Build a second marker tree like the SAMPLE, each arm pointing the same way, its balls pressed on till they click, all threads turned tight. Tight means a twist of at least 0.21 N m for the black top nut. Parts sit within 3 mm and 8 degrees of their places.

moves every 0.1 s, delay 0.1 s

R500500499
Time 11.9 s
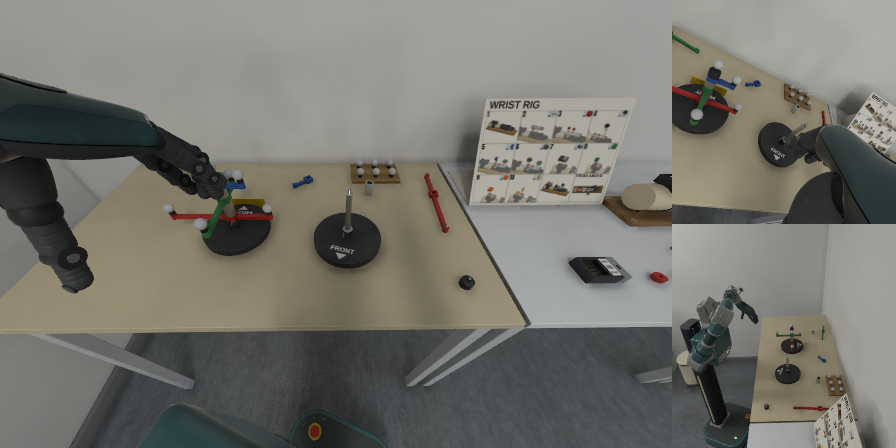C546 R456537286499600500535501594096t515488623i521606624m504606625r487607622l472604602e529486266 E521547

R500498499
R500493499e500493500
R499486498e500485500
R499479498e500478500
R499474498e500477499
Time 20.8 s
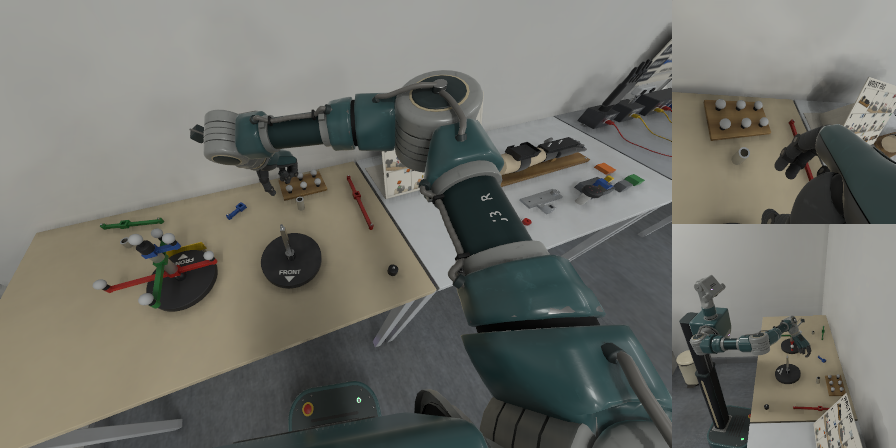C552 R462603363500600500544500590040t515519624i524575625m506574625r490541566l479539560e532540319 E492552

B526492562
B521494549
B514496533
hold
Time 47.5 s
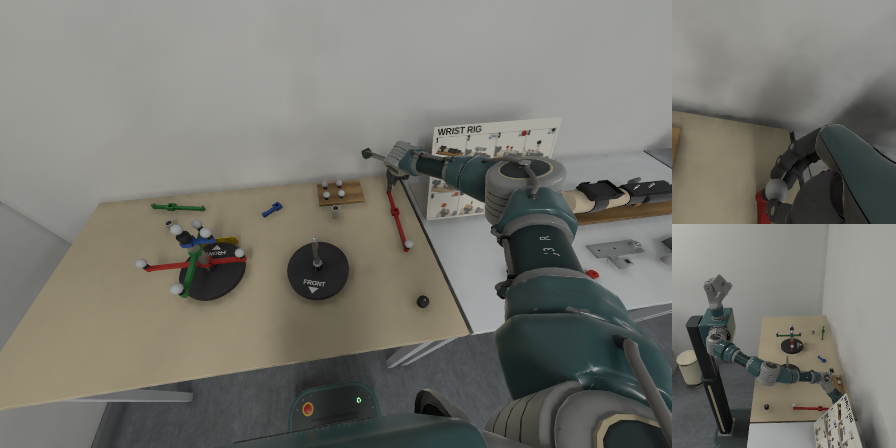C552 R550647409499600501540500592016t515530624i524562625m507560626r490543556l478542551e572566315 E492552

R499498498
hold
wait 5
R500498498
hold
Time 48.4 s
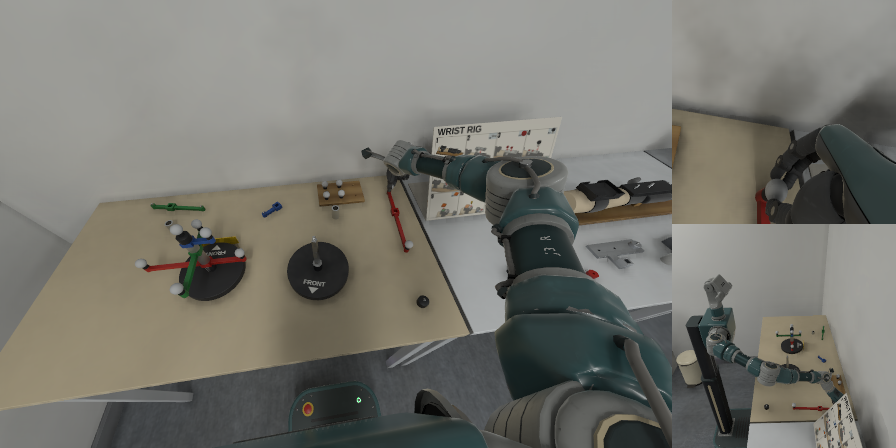C552 R550647408499600500540501592016t515530624i524561625m507560626r490543556l478542551e572566315 E492552

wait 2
Rt501517495i498492497m499491496
Rt500503499i500499499m500498499
Rt500499500i500501500m500501500
Rt500499500i500501500m500501500
Rt500499500i500502500m500502500
Rt500498500i500502500m500502500
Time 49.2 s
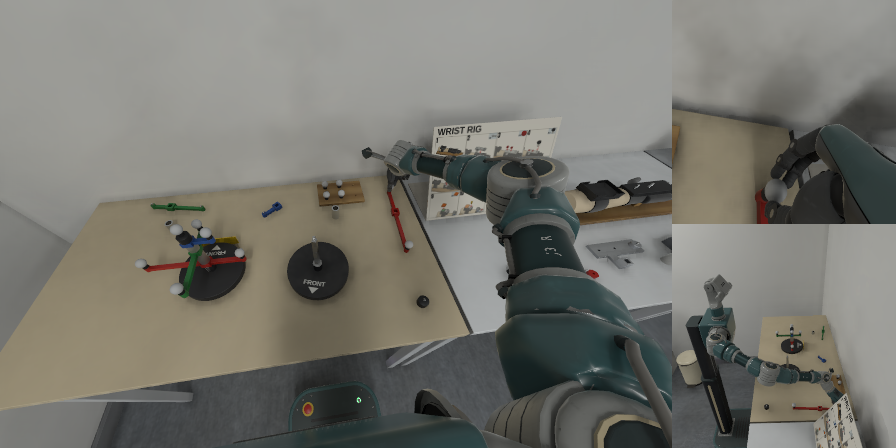C552 R551647408499600500540501592020t515527624i524563625m506562626r490543556l478542551e572565315 E492552

Rt500493500i500507500m500509500r500498502l500499502
Rt500490500i500511500m500512499r500499504l501497503
Rt500493500r500497505l501498505
Ri499505500r500499506l500499503
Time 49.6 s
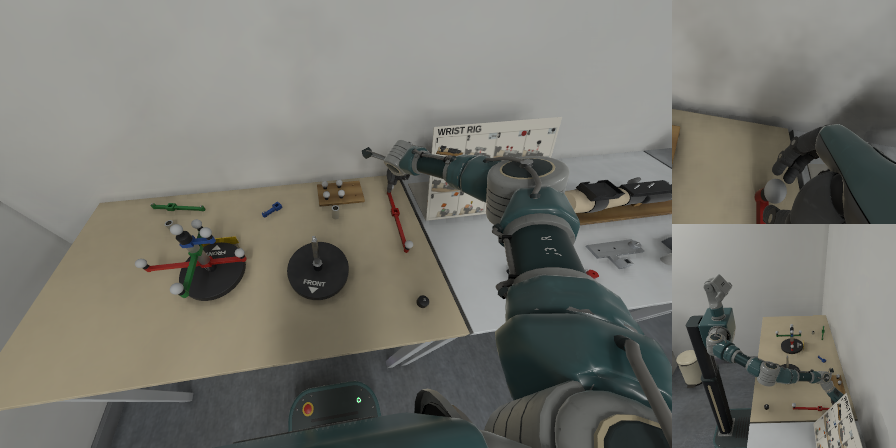C552 R551647408499600500540501592034t515521624i524570625m506570626r490541558l478540553e572565315 E492552

Rl500500502
Rr500501503l500500502
Rr500500502
Rr500500502l500500502
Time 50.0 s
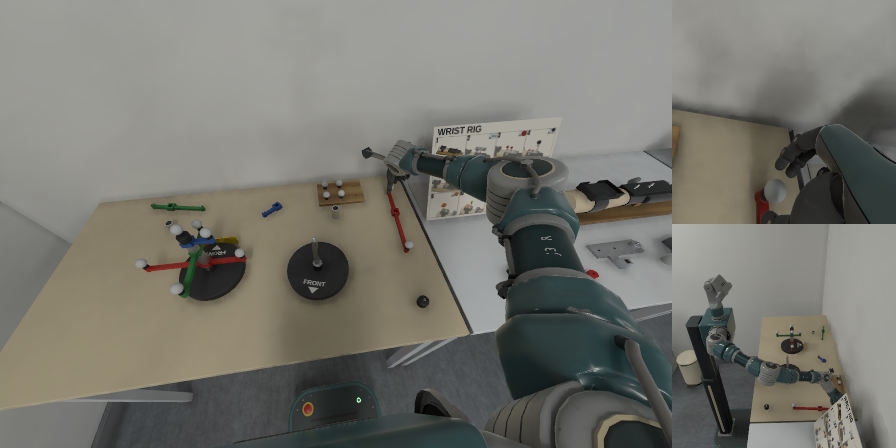C552 R551647408499600500540501592042t515518624i523575625m506575625r490540564l478539557e572565315 E492552

hold
R499498499l501500502
R499494499r500500501
R499483498
R499474491501502500500
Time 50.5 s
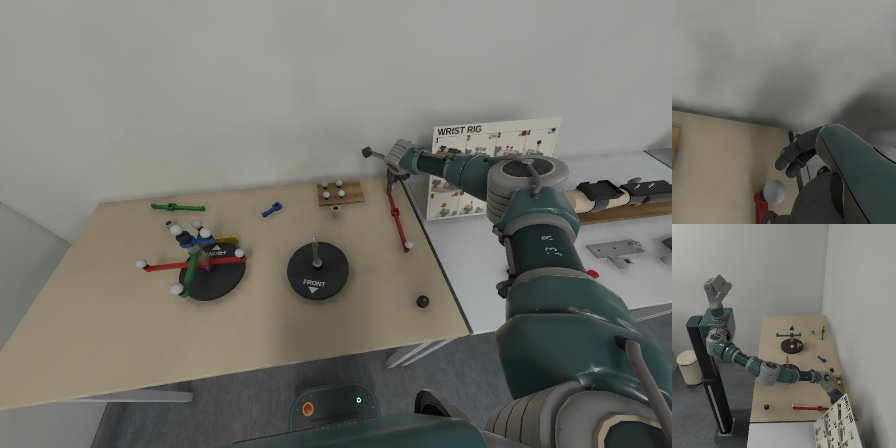C552 R551646408499600500540501592042t515518624i523575625m506575625r490540566l479539560e572565315 E492552

R498471475501508500500
R498475457500516500500e525479488
R498481443499524500500e522483489
R497487439499530499500e516487491
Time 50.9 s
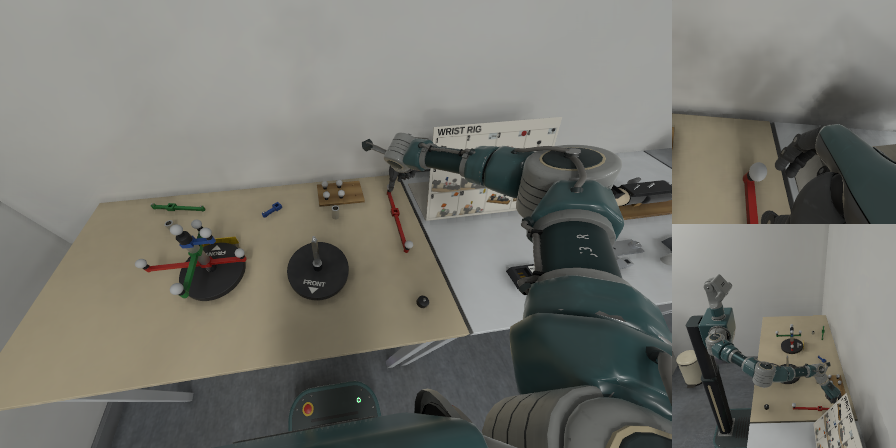C552 R550635397499600501553500585042t515518624i523575625m506575625r490540566l479539560e580559312 E492552

R497492445499534499500
R499494459499536499500
R500496476499537500500
R501502492499536500500
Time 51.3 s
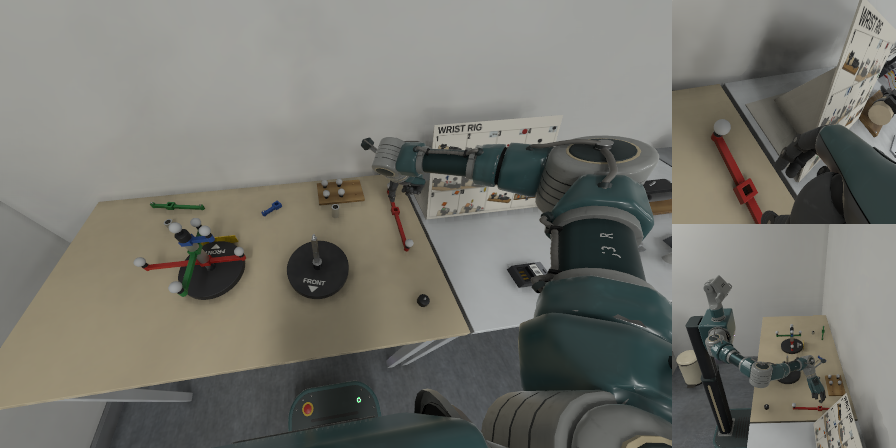C552 R550630378500600501586500552042t515518624i523575625m506575625r490540566l479539560e584554310 E492552

R502506508499533499500e469510516
R502512515499527499500e465513517
R501516514499518500500e471513512
R501517508500510500500
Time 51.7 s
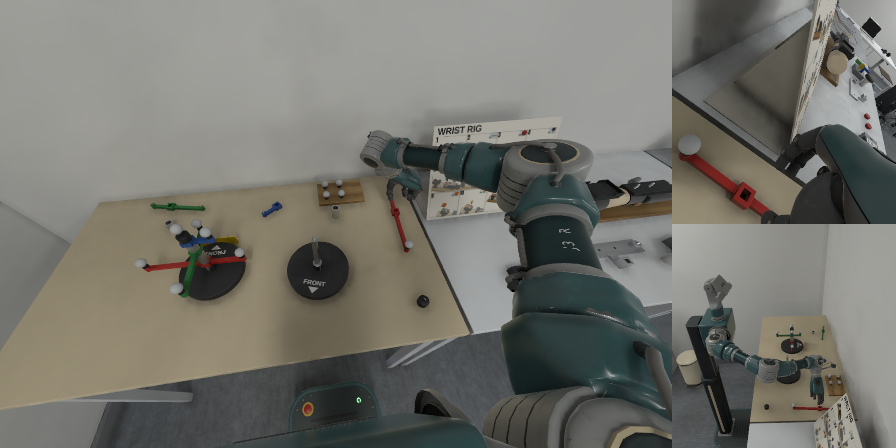C552 R551634381500600500599500512042t515518624i523575625m506575625r490540566l479539560e574558315 E492552

R501509502
hold
hold
hold
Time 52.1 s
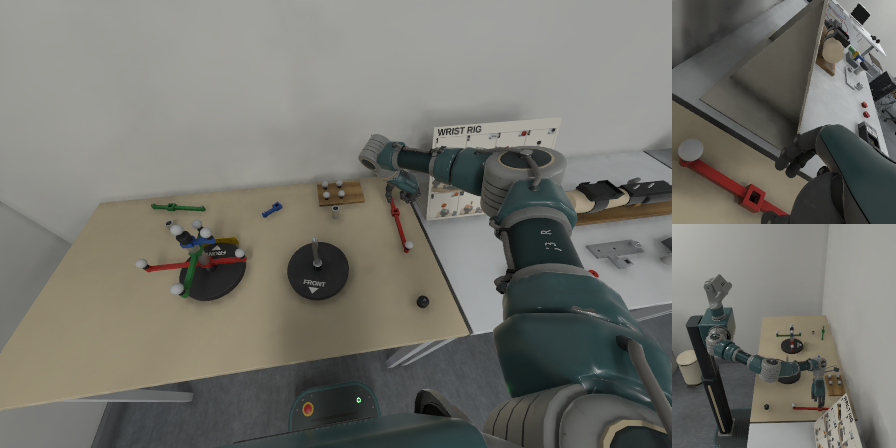C552 R551639383500600500600500507042t515518624i523575625m506575625r490540566l479539560e570562317 E492552

hold
hold
R499500499
R499500500
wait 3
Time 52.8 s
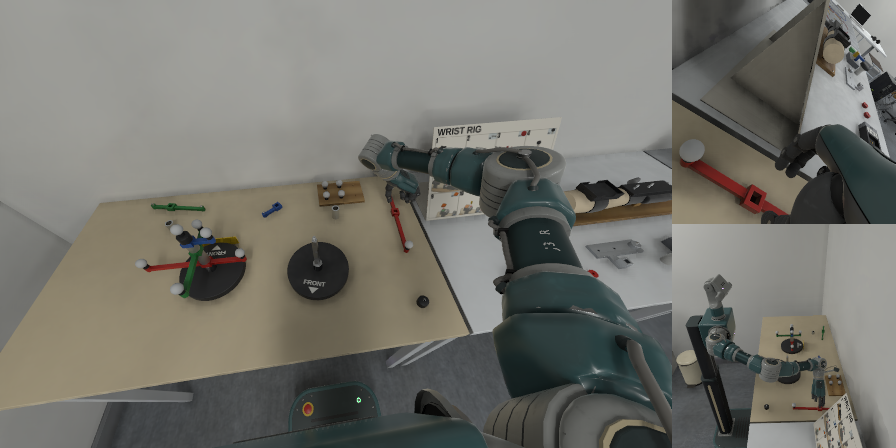C552 R551639383500600500600500507042t515518624i523575625m506575625r490540566l479539560e569562317 E492552

R499506498
R500514499
R500523499
R500526499500499501500
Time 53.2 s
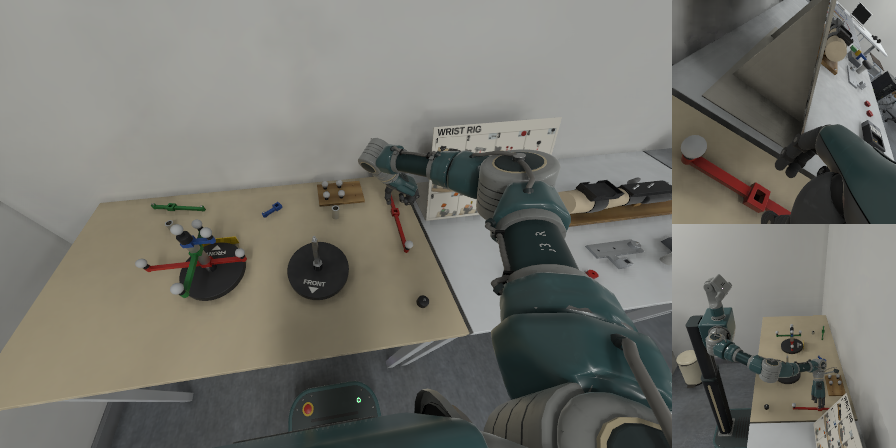C552 R552643384500600500600500507042t515518624i523575625m506575625r490540566l479539560e569564317 E492552

R500525499
R500520499
R499514499
R499510498
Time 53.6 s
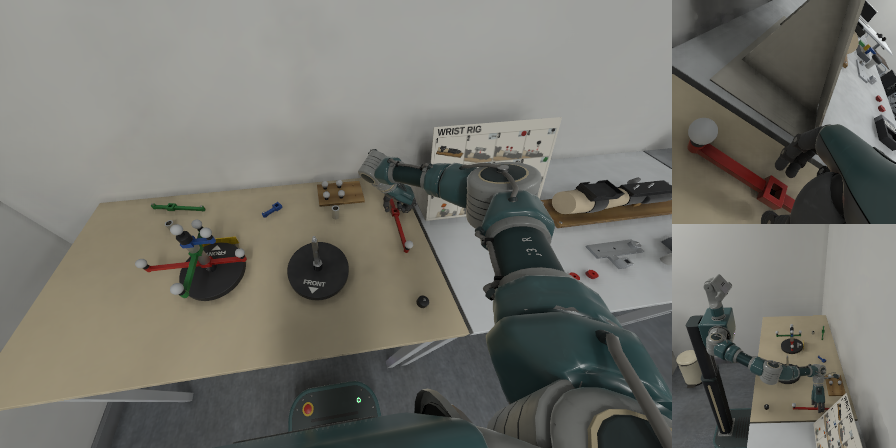C552 R552652384499600500600501508042t515518624i523575625m506575625r490540566l479539560e566570317 E492552

hold
hold
hold
R500500499
hold
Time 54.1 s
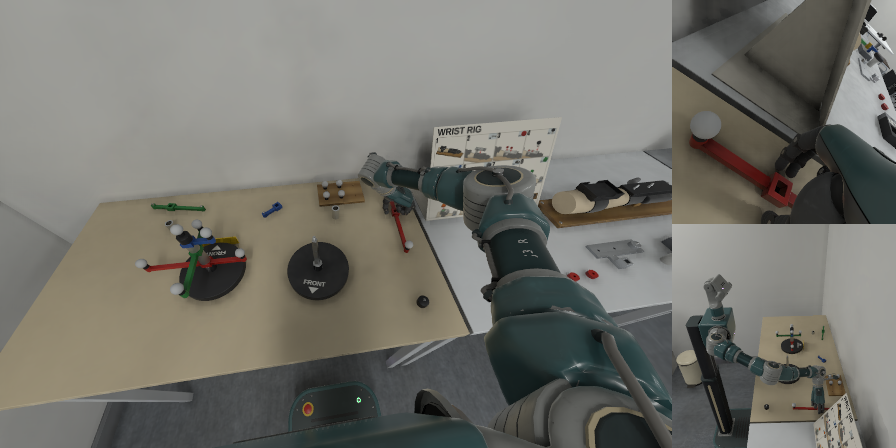C552 R552654384499600500600501508042t515518624i523575625m506575625r490540566l479539560e566571317 E492552

Rt500505500i500495500m500496500
hold
Rt500505500i500495500m500496500
Rt500504500i500495500m500496500
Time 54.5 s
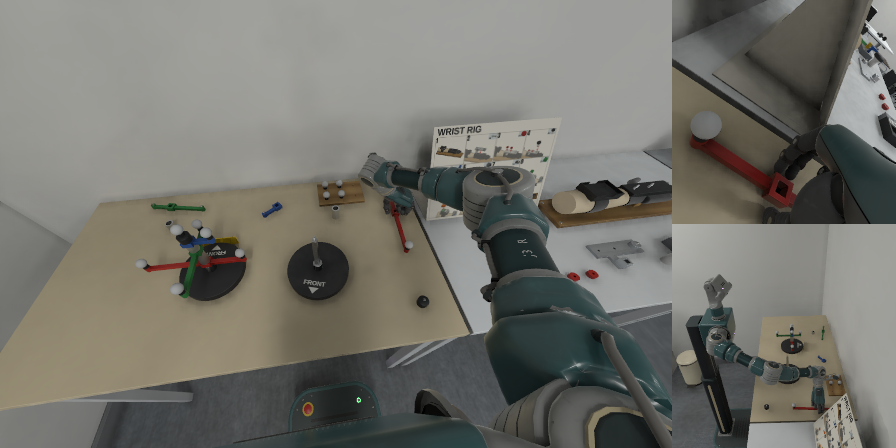C552 R552654384499600500600501508034t515522624i523571625m506572625r490540566l479539560e565571317 E492552

Rt500504500i500495500m500496500
Rt500504500i500495500m500496500
Rt500504500i501500500m500496500
Rt500504500i500501500m500496500
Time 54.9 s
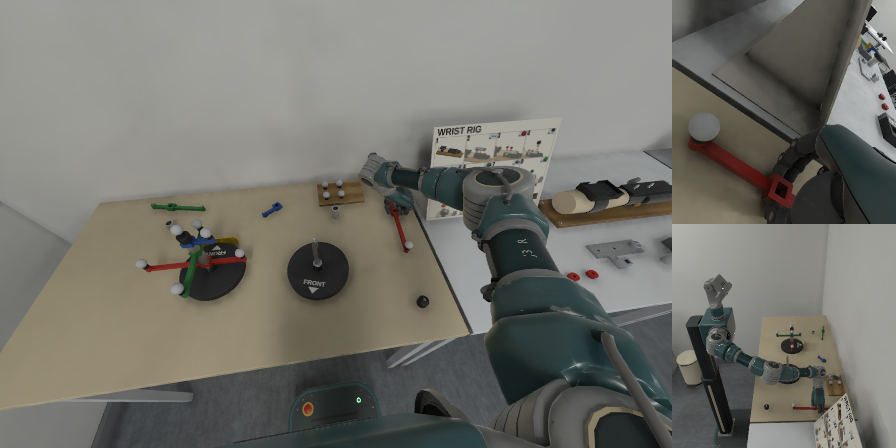C552 R552654384499600500600501508025t515526624i524566626m506567625r490540566l479539560e565571317 E492552

Rt500499500m500496500
Rt500505498i499496499m500498499r500500499
R499499498t501515496i499491498m500494497r500500497l500500498
Rt502525492i499487497m499491496l500500497
Rt502525492i499488497m499489496r500500497
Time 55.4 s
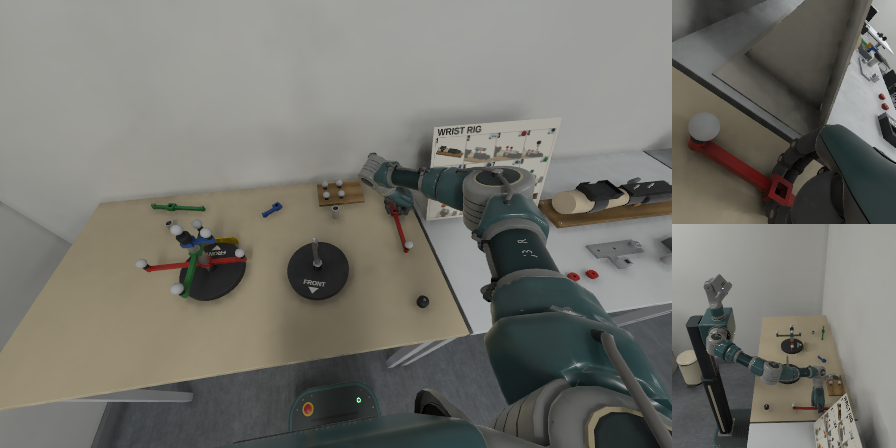C552 R552654383499600500600501508021t515528624i523565625m507565625r490540564l479539558e565571317 E492552

Ri498487496r500500497l501500497
Rm500488496
Rr500500497l501501498
Rr500500497l500500498
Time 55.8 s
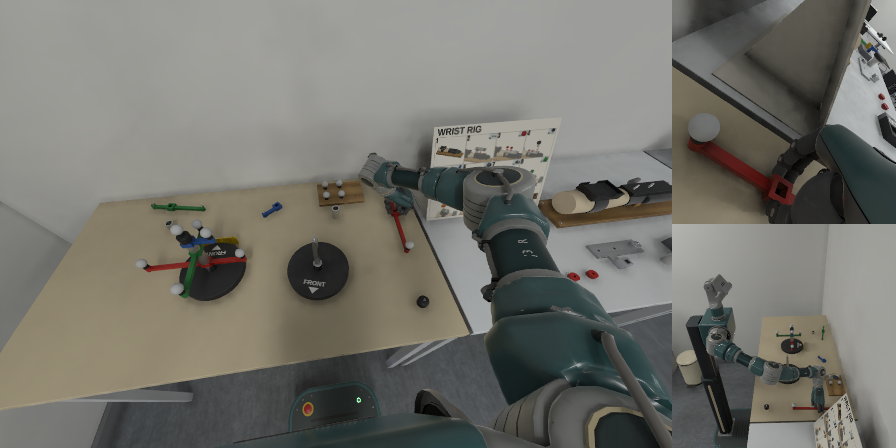C552 R552654383500600500600500508020t515529624i523564625m507565625r491540561l479539555e566571317 E492552

R499497499
R499487499t503525491m499489495r499501497l500500498
R498475498e504485502
R490463495500497500500
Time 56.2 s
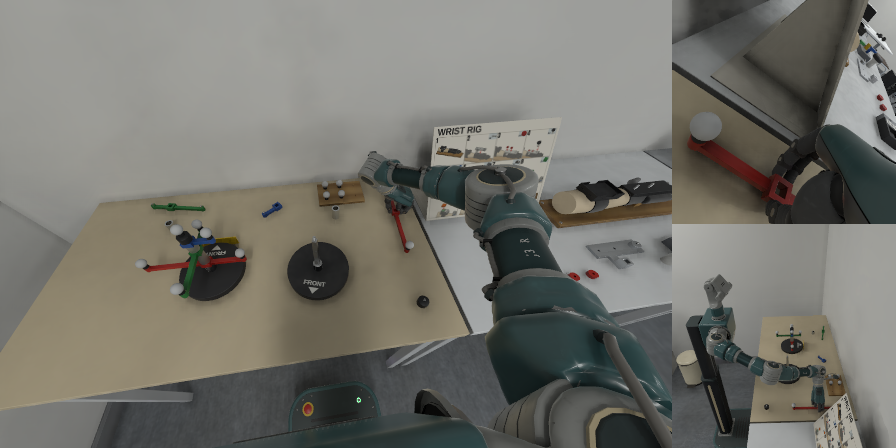C552 R552652383500600500600500508020t515529624i523564625m507565625r490541558l479540553e566571317 E492552

R479457490500492499500r500501499l500501499
R464458484500486500500
R453462478500481500500e503478501
R448466473499478500500r500501499l500501499e499479502
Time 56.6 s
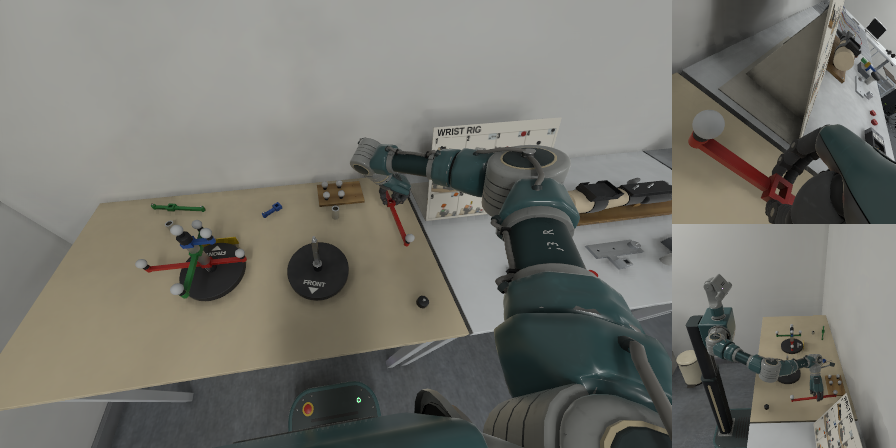C552 R542636379499600501598500521020t515529624i523564625m507565625r490542557l478541552e570562317 E492552

R448467470499478499500e497480502
R450468468500477500500
R451469466500477500500
R453469463499476500500e493482502
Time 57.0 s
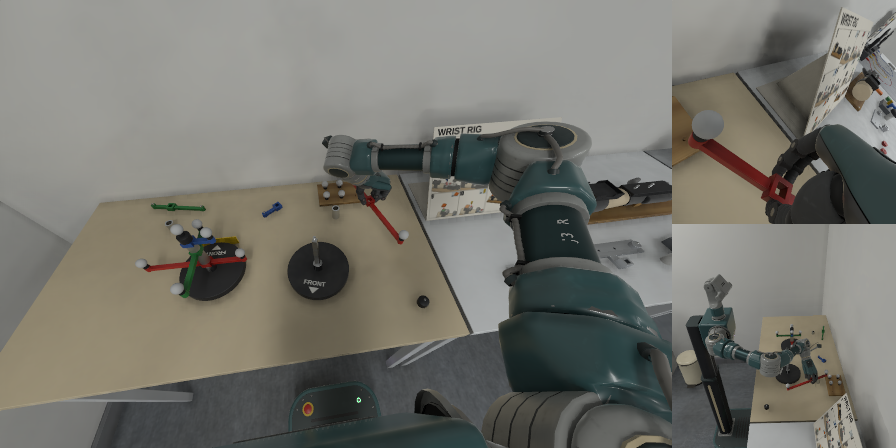C552 R522623368500600501586500551020t515529624i523564625m507565625r490542556l478542551e570553317 E492552

R454469461499476499500e489482503
R456468459500475500500e490482502
R458469457500475500500e492481501
R461469454499475500500
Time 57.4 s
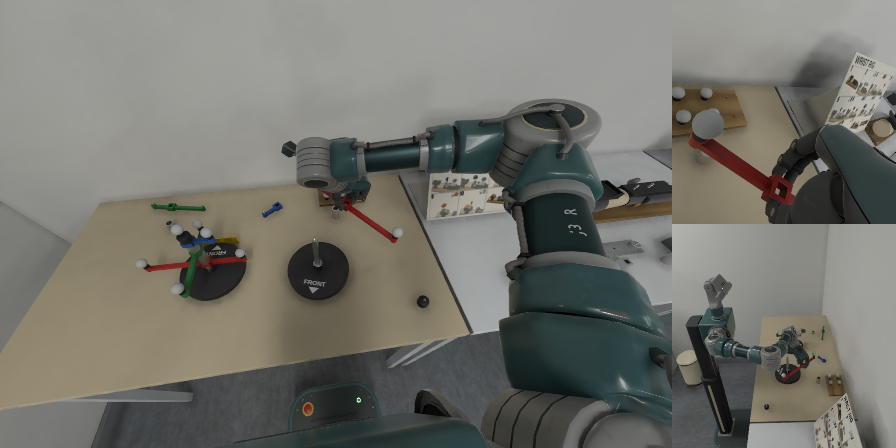C552 R504611352500600501564499576020t515529624i523564625m507565625r490542556l478542551e567546318 E492552

R463471452499474499500
R467477454499475500500
R473485458499478500500
R482497469499484500500e492495501
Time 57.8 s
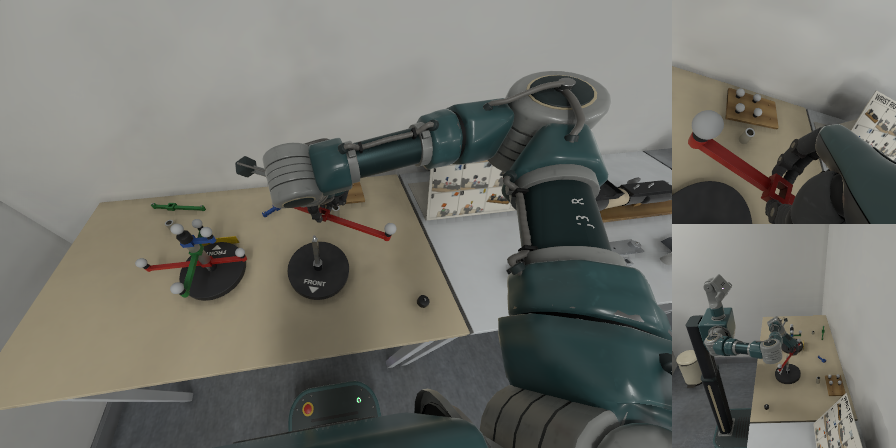C552 R490600335500600501534499594020t515529624i523564625m507565625r490542556l478542551e562539319 E492552

R489506480500490500500
R495508490500495500500
hold
R499500498499500500500
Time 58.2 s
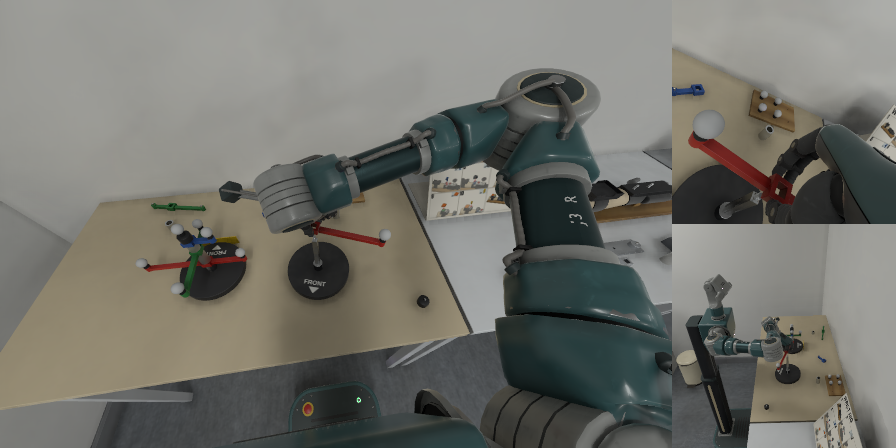C552 R486602328500600501522499598020t515529624i523564625m507565625r490542556l478542551e559538320 E492552

R499499499
hold
R498501499500499499500
R498505499501498498500
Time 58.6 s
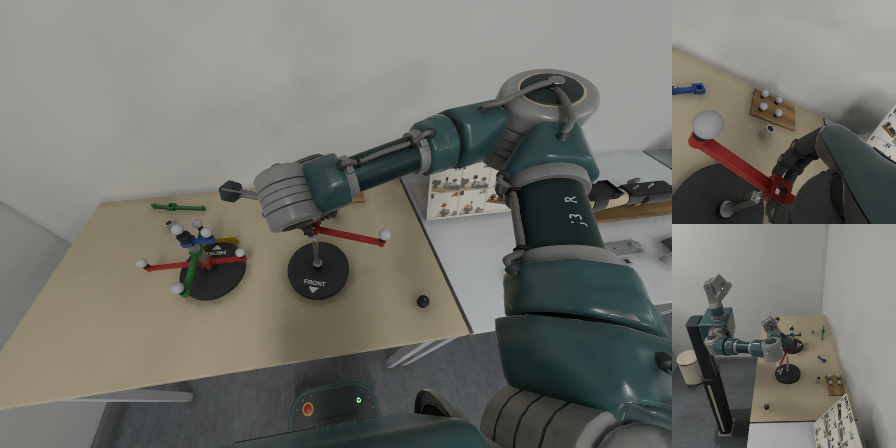C552 R486602328500600500522500598020t515529624i523564625m507565625r490542556l478542551e559539320 E492552

R498510500501497497500
R498514500501496496500
R498514500501496497500
R499513499
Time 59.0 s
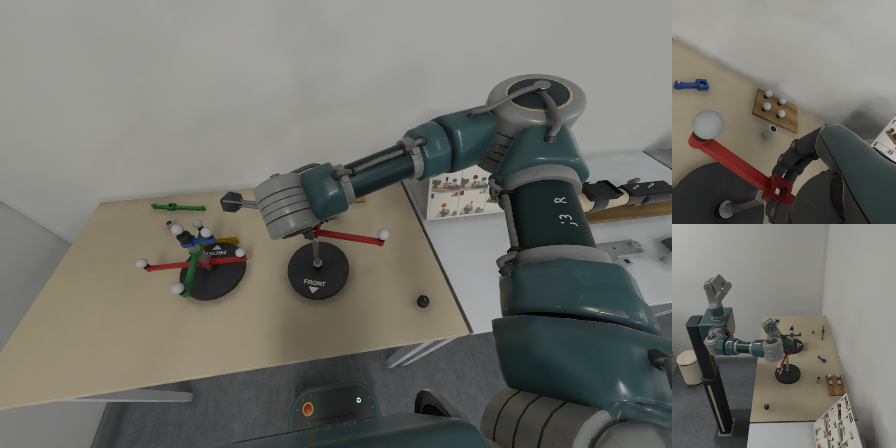C552 R486606328504600501517498598020t515529624i523564625m507565625r490542556l478542551e558540320 E492552

R499510499
R499507499
R499504499
hold
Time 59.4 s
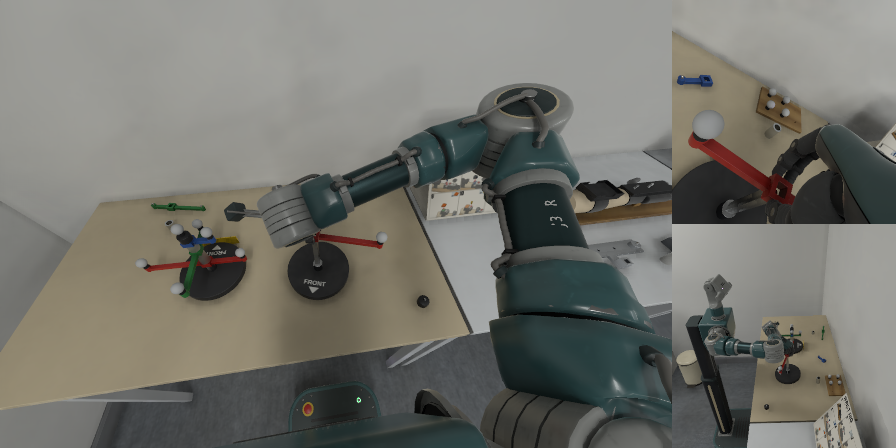C552 R486610328505600501516498599020t515529624i523564625m507565625r490542556l478542551e557543321 E492552

hold
hold
R499500498
R499502498
R499504498
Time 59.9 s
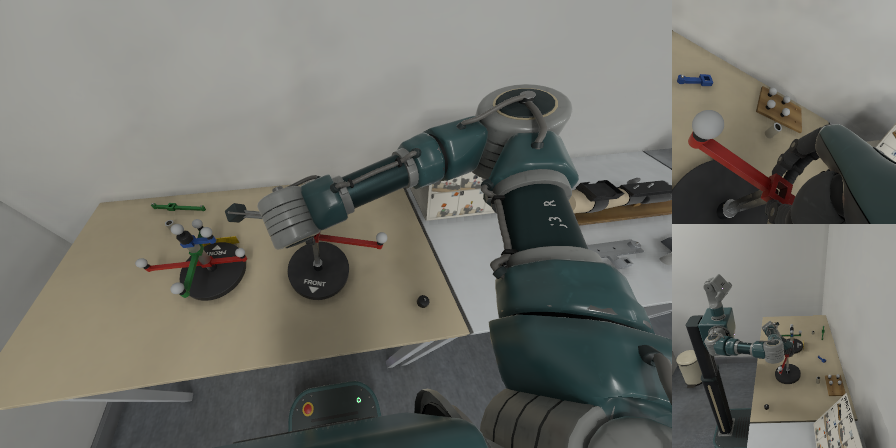C552 R486611328505600501516498599020t515529624i523564625m507565625r490542556l478542551e557543321 E492552

R499505499
R499506499
R499506499
R499506498
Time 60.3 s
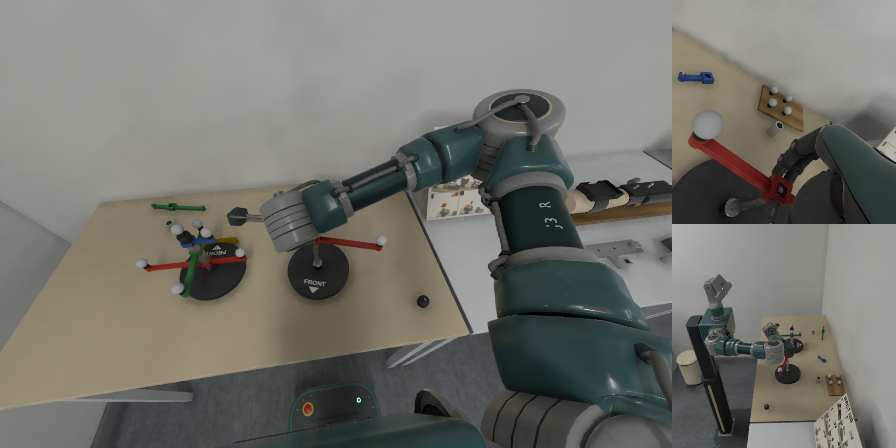C552 R486613328505600501516498599020t515529624i523564625m507565625r490542556l478542551e557545321 E492552

R499505498
R499504498t503524492m499488494r499501500e499499500
hold
hold
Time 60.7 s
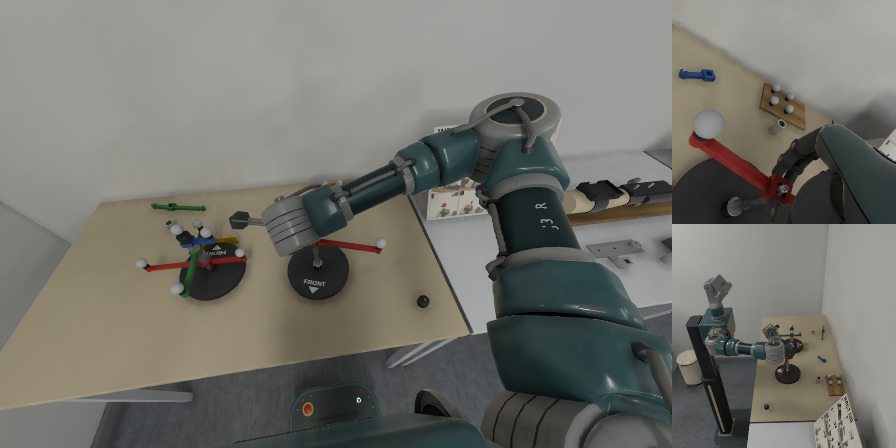C552 R486615328505600501516498599020t515529624i523564625m506565625r490543556l478542551e556546321 E492552

hold
R500503498501500504500
R500507498501500508500
R502511498502499514500
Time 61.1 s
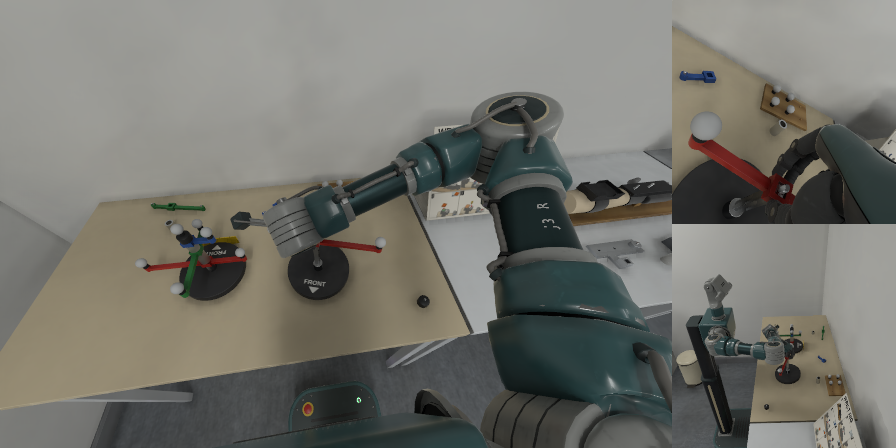C552 R486616328501600502516498599020t515529624i523564625m506565625r489543556l478542551e557545321 E492552

R503514498503499518500
R503519498504499522500
R503522498503500524500
R502523498502500518500e531527485
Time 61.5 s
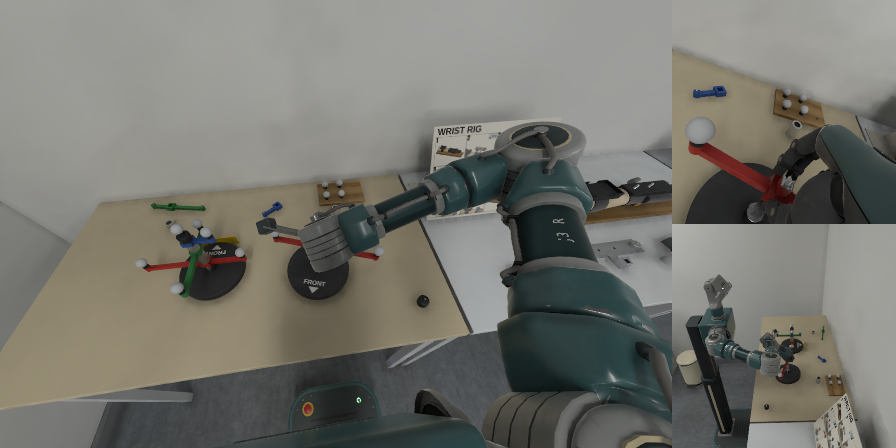C552 R486622328476597506516498599020t515529624i523564625m506564624r489543556l478542551e569553318 E492552

R501523498501500510500e516518491
R499524498501500503500e505514497
R499524498e499516498
R498523498e499515499
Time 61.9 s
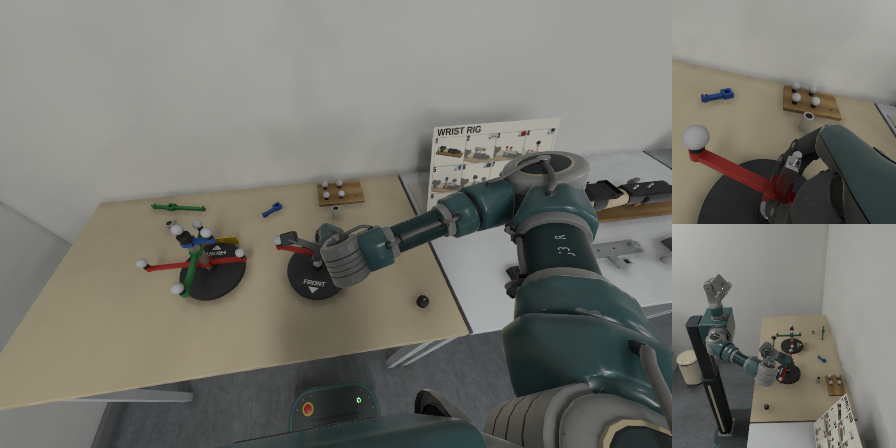C552 R486631328464593508516498599020t515529624i523564625m506564624r489543556l478542551e576562314 E492552

R498522498e498514499
R498519498e498512499
R499516498m499489497e499509499
R499511498
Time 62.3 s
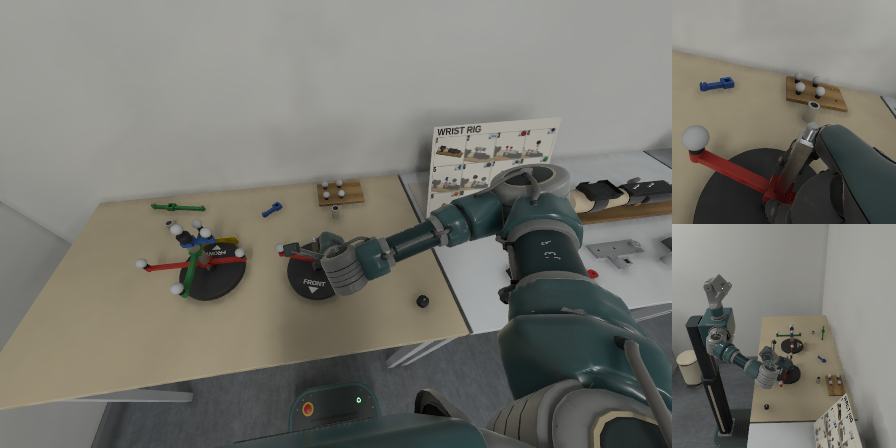C552 R486639328464593508516498599020t515529624i523565625m506565624r489543556l478542551e575568314 E492552

R498508498
R499505499
hold
hold
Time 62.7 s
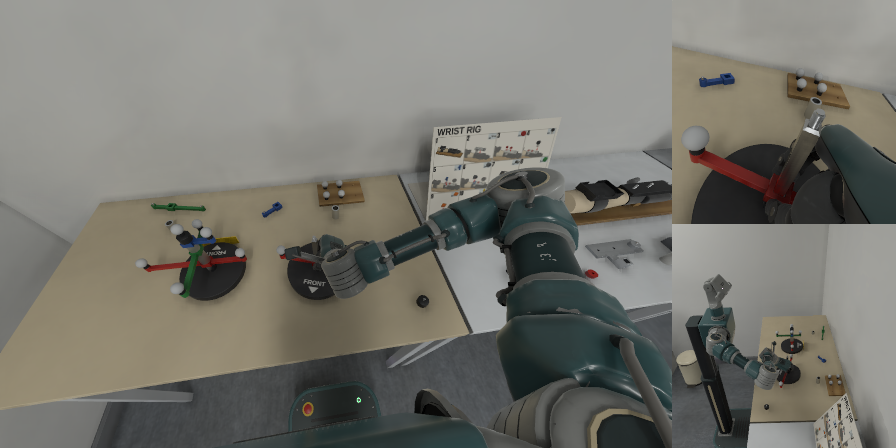C552 R486642328463593508516498599020t515529624i523565625m505565625r489543556l478542551e575570314 E492552

R499499499
hold
R499500499
hold
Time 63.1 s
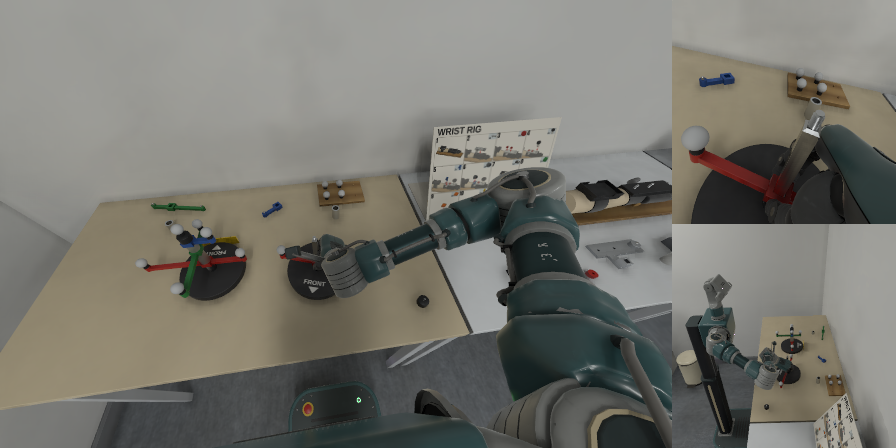C552 R487642328464593508516498599020t515529624i523565625m505565625r489543556l478542551e575570314 E492552

R499499499
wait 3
Rt502522493
R499501499t501511497i500494498m500495498
R499503499t501500500i500501500m500500501
R498503498t500499500m500501500
Rt500499500i500502500m500502500
Rt500498500i500502500m500502499
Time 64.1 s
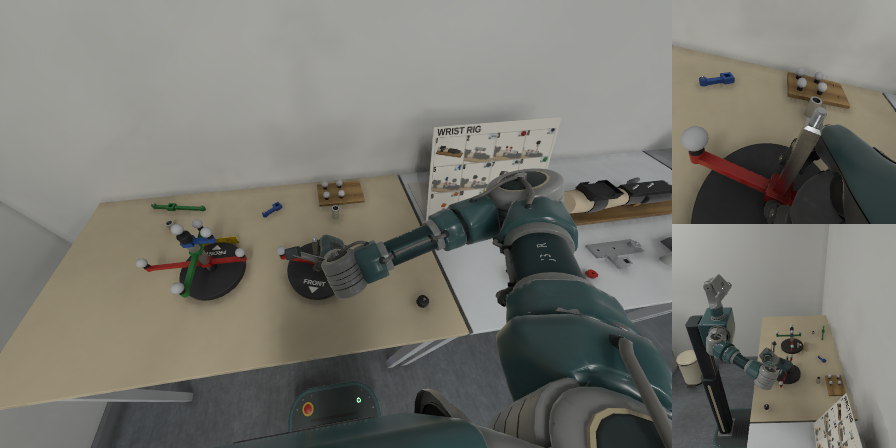C552 R486642328464593508516498599024t515528624i523567626m505567625r489543556l478542551e575570314 E492552

Rt500497500i500503500m500503500
Rt500491500i500508500m500508500r500500503l500499501
Rr500499504l501498505
Rm501505500r501496505l500499504
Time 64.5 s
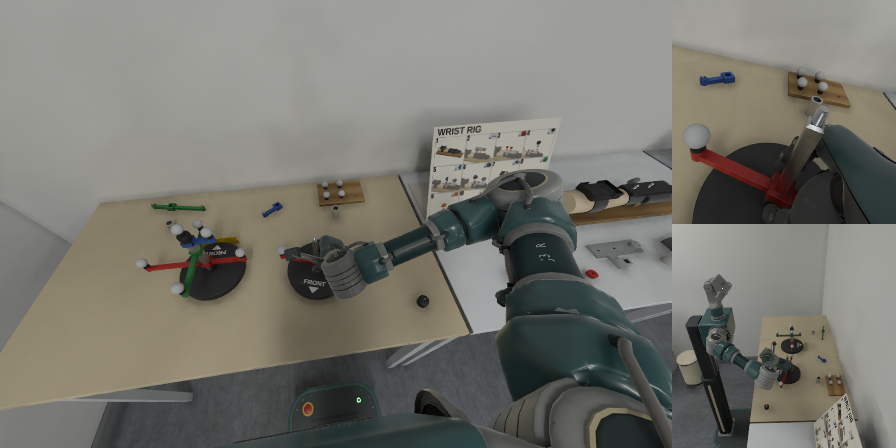C552 R486642328464593508516498599036t515522624i523573626m505573625r489543558l478541551e575570314 E492552

Rr500498505l500499503
Rr500501504l500500502
Rr500501503
Rr500500502l501500502
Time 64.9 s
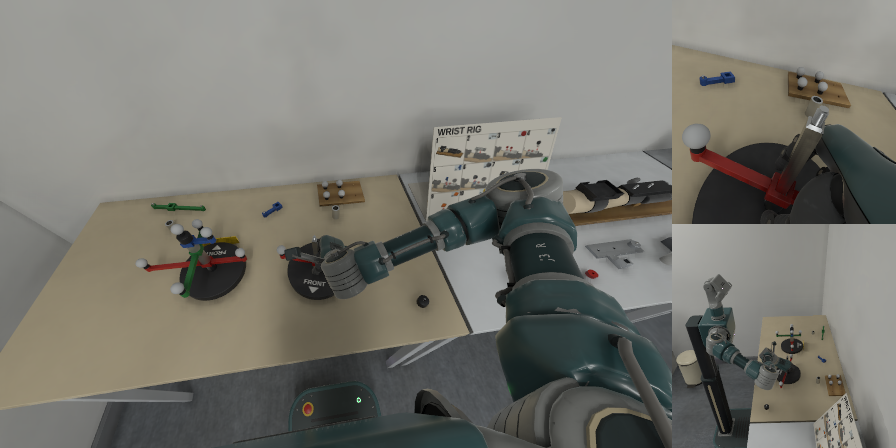C552 R486642328464593508516498599042t515518624i523575626m506575625r490541563l478540556e575570314 E492552

hold
Rr500499501l500500502
R500499499r500500501l500500502
R500492499r500500501
R499482499
R499467499e506480501
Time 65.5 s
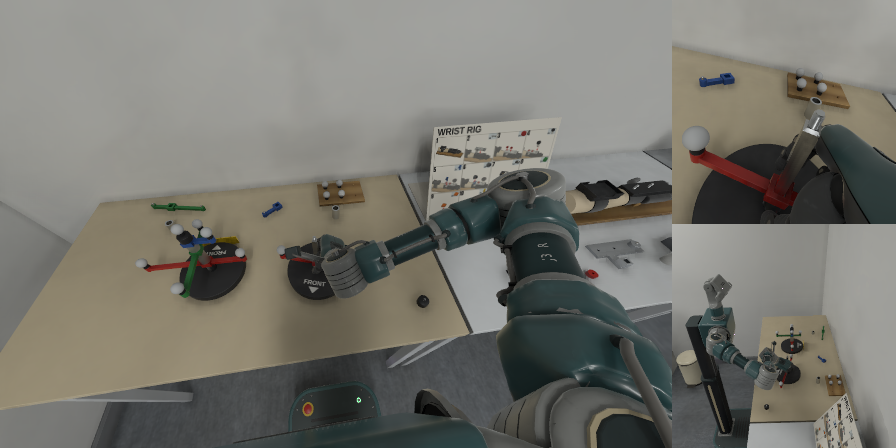C552 R486641328464593508516498599042t515518624i523576626m506575625r490540566l478539559e575570313 E492552

R499455499e508472501
R499444499e508465500
R499439499e508461499
R502446510500502498500
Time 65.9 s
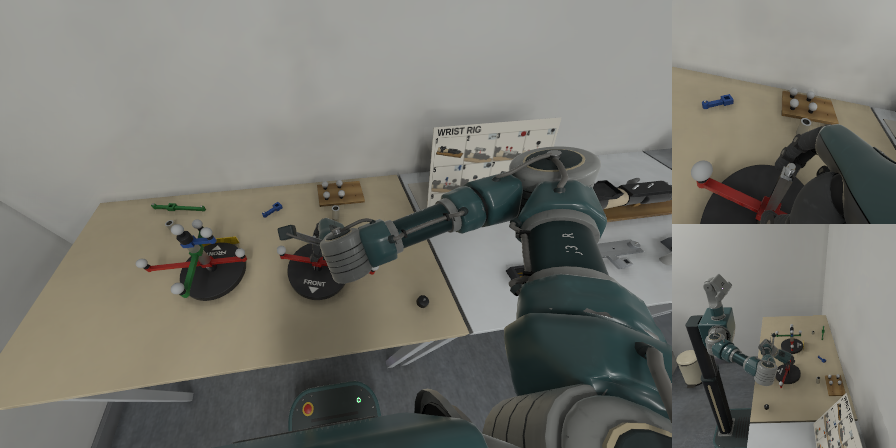C552 R486622328463593508516498599042t515518624i523576626m506575625r490540566l478539559e577561314 E492552

R508462526499505496500
R514483541497509493500e505482497
R520502550496511490500e499489500
R520519552496511486500e486496507
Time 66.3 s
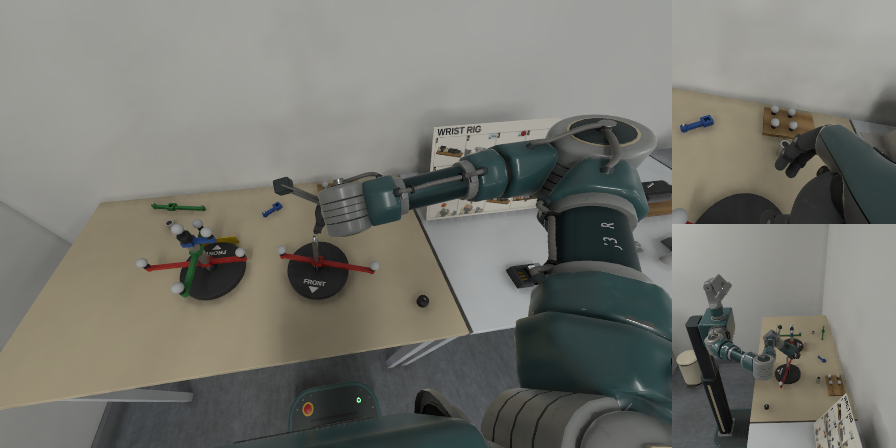C552 R491609340470595508525499597042t515518624i523576626m506575625r490540566l478539559e580548313 E492552

R514530551495509483500
R506533551494507484500
R500530555495505487500
R499524554497504491500e467511512
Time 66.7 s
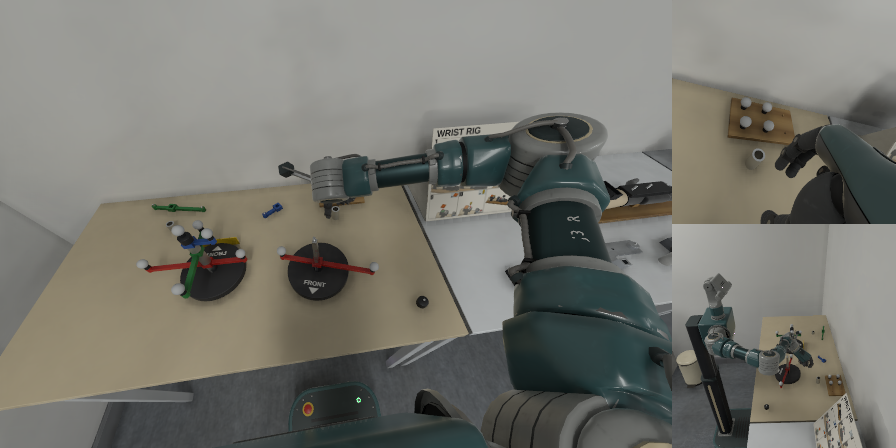C552 R497622361491600502536501593042t515518624i523576626m506575625r490540566l478539559e571550317 E492552

R501522548499503494500e472511509
R502521535500503496500e478511507
R502520520
R501515508500501499500
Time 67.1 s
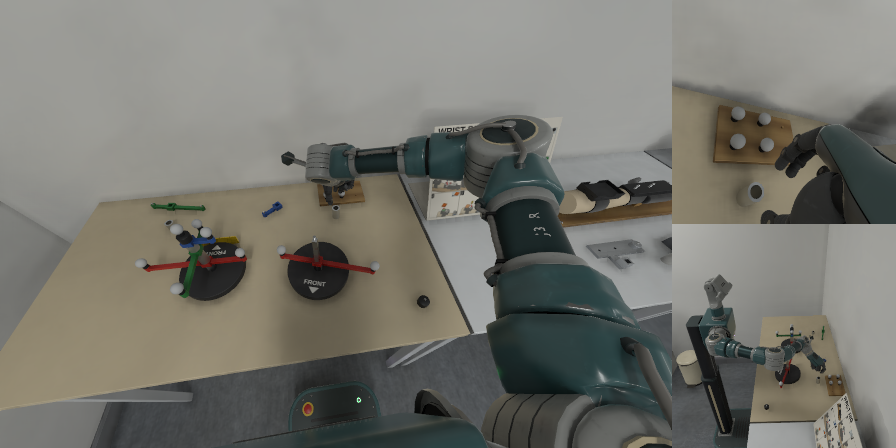C552 R498629379499600500540501592042t515518624i523576626m506575625r490540566l478539559e560553320 E492552

hold
hold
R499500498
hold
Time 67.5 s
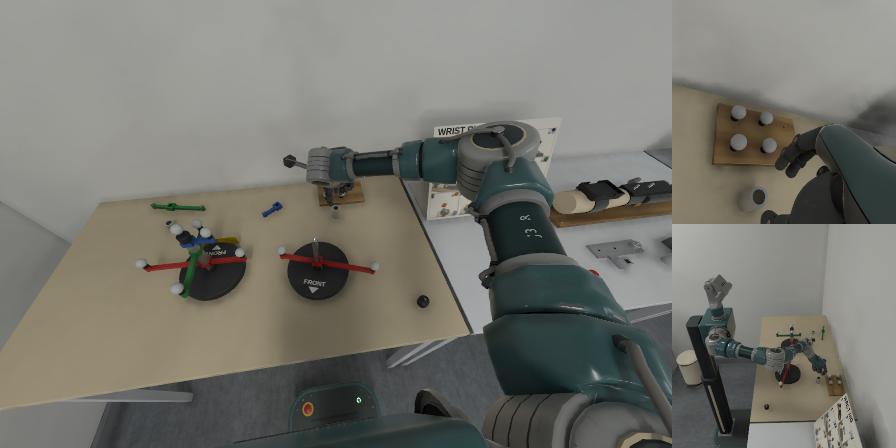C552 R499632380500600499540501592042t515518624i523576626m506575625r490540566l478539559e558555321 E492552

hold
R499501499
R499507499
R500514499
R501521500501500499500
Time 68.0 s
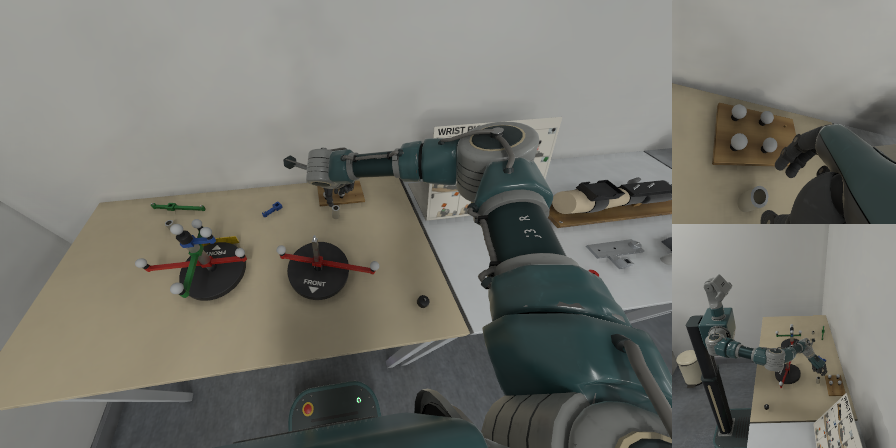C552 R499634380500600500540501592042t515518624i523576626m506575625r490540566l478539559e558556321 E492552

R501524500
R500524499
R499520499
R499514499e495507500
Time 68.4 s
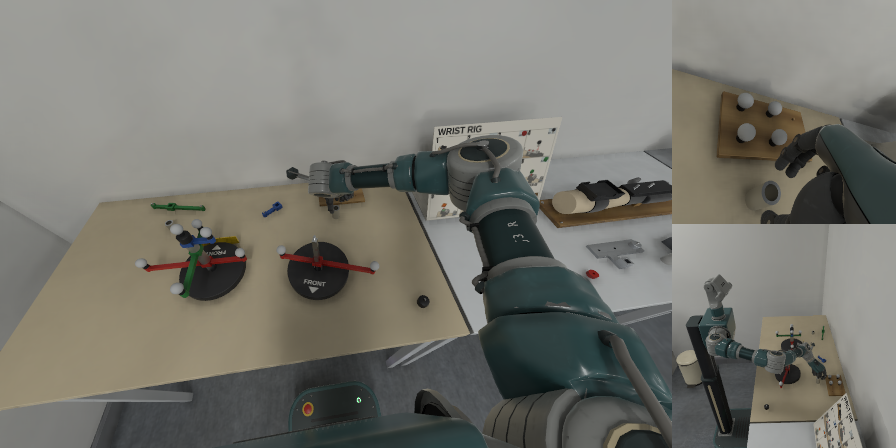C552 R499643380500600500540500592042t515518624i523576626m506575625r490540566l478539559e556561321 E492552

R499510499e496504500
hold
hold
hold
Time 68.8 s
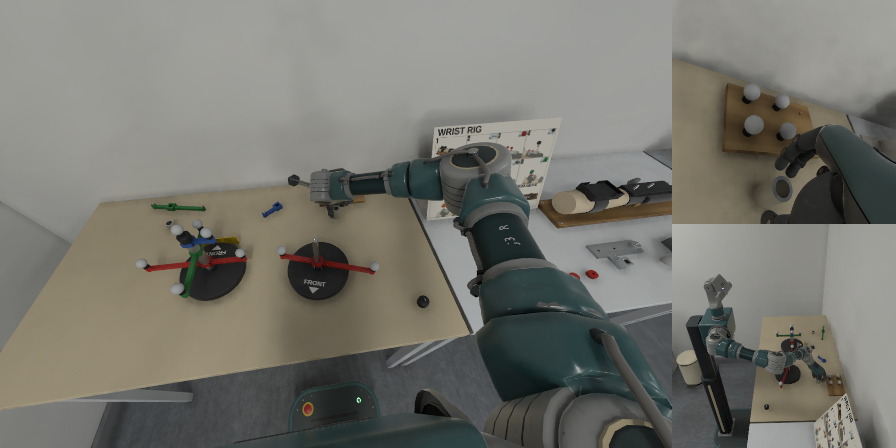C552 R499648380500600500540500592042t515518624i523576626m506575625r490540566l478539559e555564321 E492552

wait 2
Rt500505500i500495500m500495500
hold
Rt500505500i500494500m500495500
Rt500504500i500494500m500495500
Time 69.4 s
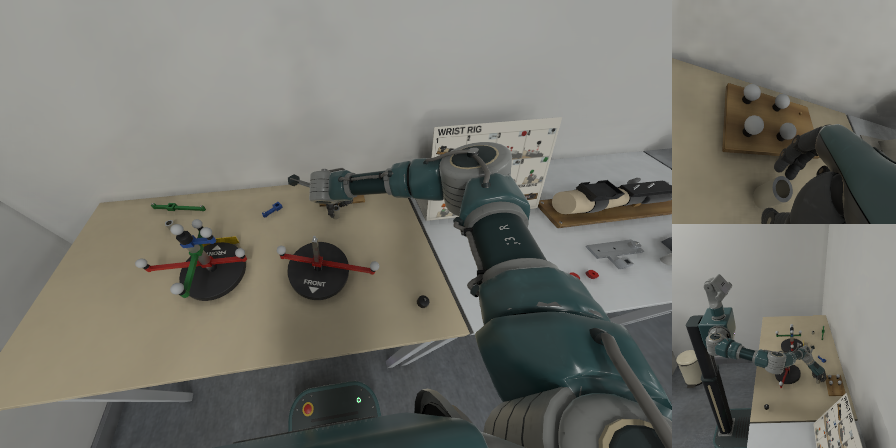C552 R499648380500600500540500592035t515521624i523572626m506572625r490540566l478539559e555564321 E492552

Rt500504500i500494500m500495500
Rt500504500i500494500m500495500
Rt500504500i500494500m500495500
Rt499505500i500494500m500495500
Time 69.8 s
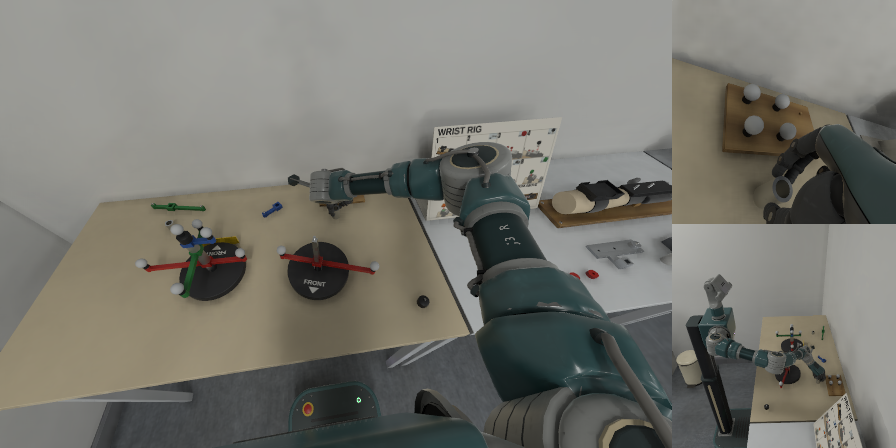C552 R499648380500600500540500592024t516526624i523565626m506566625r490540566l478539559e555564321 E492552

R499500498t499500500i500499500m500495500
Rt500505499i500497499m500499499
Rt501514496i499493497m500496497r500500498l501500498
Rt502518495i499492497m500495497r500500497
